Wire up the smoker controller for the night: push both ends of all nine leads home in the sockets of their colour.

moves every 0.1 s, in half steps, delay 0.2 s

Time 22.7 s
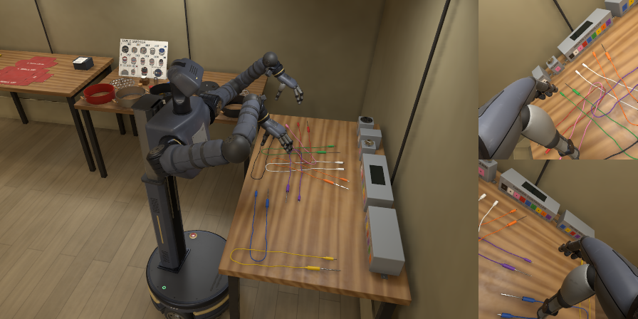C537 R538724575500600500595500468096t515488623i521606624m504606625r487607622l472604602e497677504 L561721671500600500405500532096t515512623i521394624m504394625r487393622l472396602e492726717

hold
Lm500502500
Li498500500m500519499r500511501l500502501
Li496500500m500544485r500542494l502524507
Li495500500m502554462r502563467l506554496
Lm502539457r503549448l507560468
Li498500500m502516471l505536455
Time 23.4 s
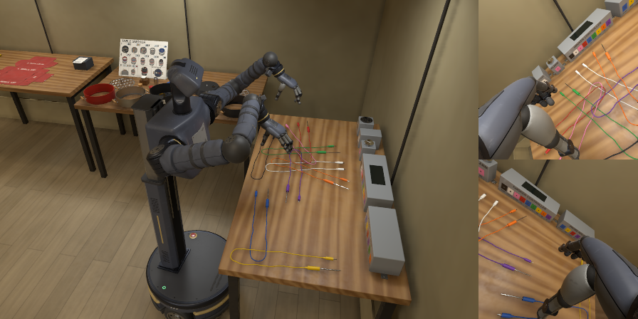C537 R538724575500600500595500468096t515488623i521606624m504606625r487607622l472604602e497677504 L561721671500600500405500532085t515512623i518395624m504430616r487425619l473413608e492726717

Ll501509466
Lm500501494l500499485
Lm500500495r500499495
Rm500498500 Ll500500497
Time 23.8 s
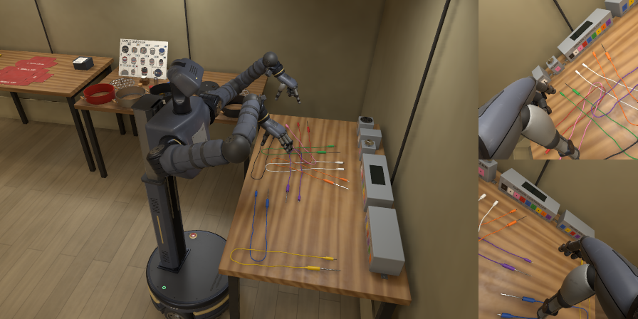C537 R538724575500600500595500468096t515488623i521606624m504606625r487607622l472604602e497677504 L561721671500600500405500532071t515512623i515395624m506457579r490461571l479462563e492726717

Ri498500500m500481499r500489501l500498501
Ri496500500m500456485r500458494l502476507
Ri495500500m502446462r502437467l506446496
Rm502461457r503451448l507440468
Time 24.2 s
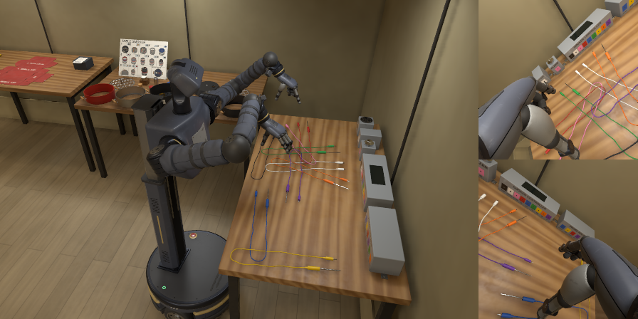C537 R538724575500600500595500468096t515488623i520606624m504592625r487598623l472602604e497677504 L561721671500600500405500532072t515512623i515394624m506457574r490460566l478461560e492726717

Ri498500500m502484471l505464455
Rl501491466
Rm500499494l500501485
Rm500500495r500501495
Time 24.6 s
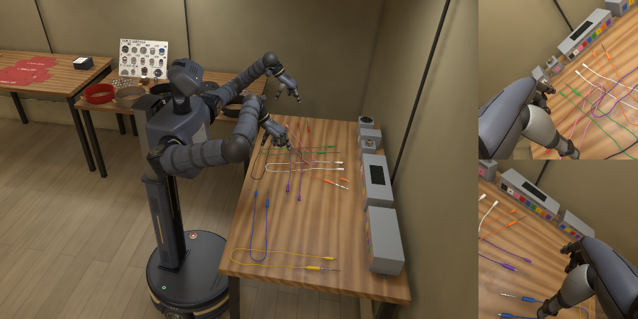C537 R538724575500600500595500468071t515488623i516605624m506544580r490539572l479537569e497677504 L561721671500600500405500532072t515512623i515394624m506457574r490460566l478461559e492726717

R500494500l500500497 L500494500
R500482500e500482500 L500482500e500482500
R500466500e500466500 L500466500e500466500
R498454498e500458500 L498454498e500456500
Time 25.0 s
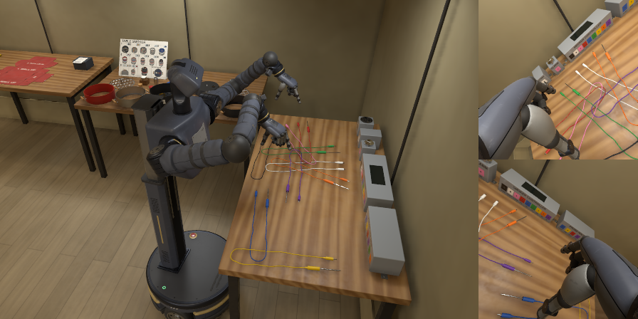C537 R538723575500600500595500469072t515488623i515606624m506544574r490540566l478539560e497677504 L561720671500600500405500532072t515512623i515394624m506457574r490460566l478461559e492725717

R498450498e498456500 L498450498e502452500
R500454500e498456500 L500454500e500454500
R500460500e500460500 L500460500e500458500
R500462500e500460500 L500460500e500460500
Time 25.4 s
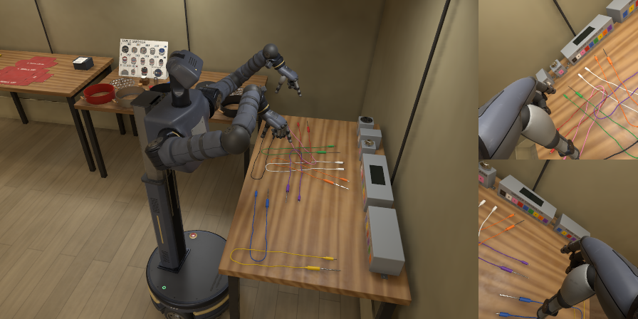C537 R538712575500600500595500468072t515488623i515606624m506544574r490540566l478539559e497668504 L560709671500600500405500532072t515512623i515394624m506457574r490460566l478461559e493716717

R500462500e500462500 L500460500e500462500
R500468498e502466500 L500468500e500470498
R500484498e502476500 L498484500e498484498
R500496500
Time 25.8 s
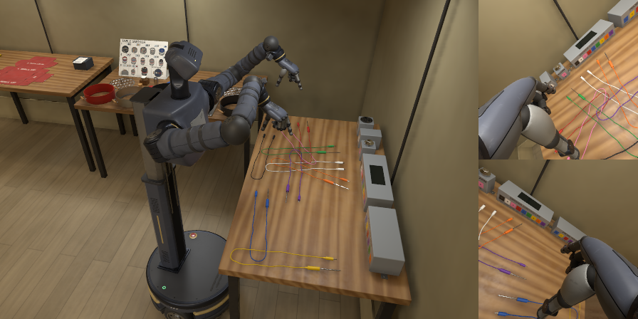C537 R538704575500600500595500468072t515488623i515606624m506544574r490540566l478539559e497659504 L561701671500600500405500532072t515512623i515394624m506457574r490460566l478461559e493707717

hold
L502498500
hold
hold
